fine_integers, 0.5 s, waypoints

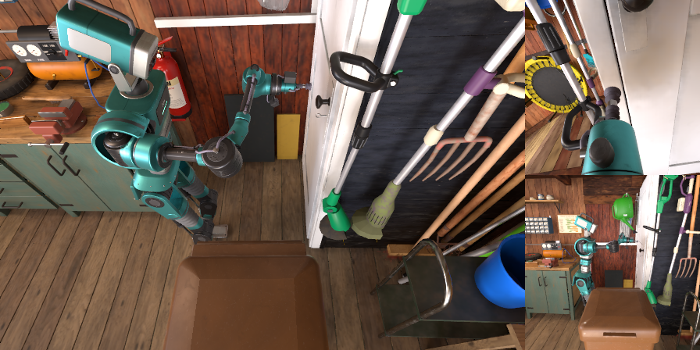R 552 31 1237, 99 6 -13, -6 100 1, 40. Camera 452 -742 1811, -6 59 -80, 100 3 -5
55212,3113,123709,-435,16976,526,4000

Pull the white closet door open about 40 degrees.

61966,8148,125575,78,15738,-10,0
